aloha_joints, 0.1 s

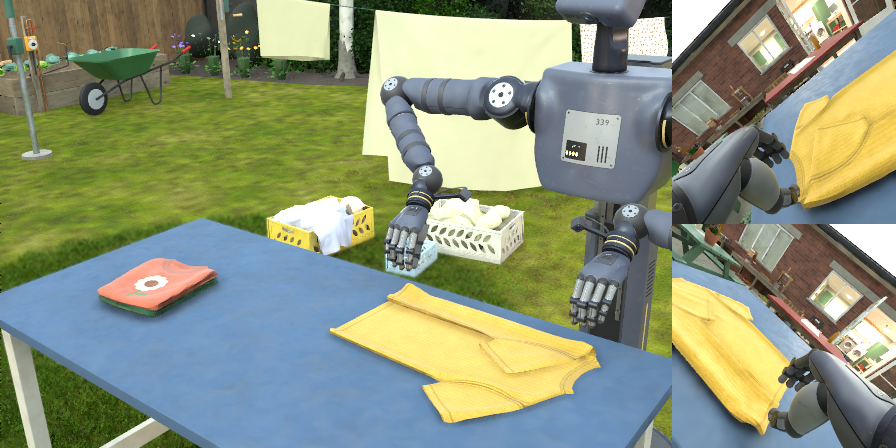R joints 31 91 -76 138 -17 -34 92, 392 -280 89, 31 9 -94, 90 28 33, 38, tips 15 20 124, 21 72 126, 4 74 125, -13 74 122, -27 76 109. L joints 45 50 -91 142 -12 -93 90, 396 139 89, 33 0 -94, -94 -1 -33, 38, tips 15 -20 124, 21 -73 125, 4 -73 125, -12 -74 122, -28 -77 109. Torso joints 707. Base. Camera 1638 676 785, -68 -64 -35, -68 74 -4
[0.787, 0.865, -1.590, 2.482, -0.211, -1.627, 1.576, 0.40, 0.015, -0.020, 0.124, 0.021, -0.073, 0.125, 0.004, -0.073, 0.125, -0.012, -0.074, 0.122, -0.028, -0.077, 0.109, 0.543, 1.588, -1.320, 2.407, -0.294, -0.589, 1.605, 0.40, 0.015, 0.020, 0.124, 0.021, 0.072, 0.126, 0.004, 0.074, 0.125, -0.013, 0.074, 0.122, -0.027, 0.076, 0.109, 0.707, 0.000, 0.000, 0.000]

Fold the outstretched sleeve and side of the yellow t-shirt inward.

[0.852, 0.832, -1.555, 2.421, -0.092, -1.596, 1.561, 0.33, 0.015, -0.024, 0.124, 0.021, -0.070, 0.125, 0.004, -0.070, 0.125, -0.012, -0.070, 0.122, -0.028, -0.072, 0.109, 0.580, 1.540, -1.278, 2.375, -0.106, -0.613, 1.468, 0.33, 0.015, 0.024, 0.124, 0.021, 0.071, 0.126, 0.004, 0.070, 0.125, -0.013, 0.070, 0.122, -0.027, 0.073, 0.109, 0.707, 0.000, 0.000, 0.001]
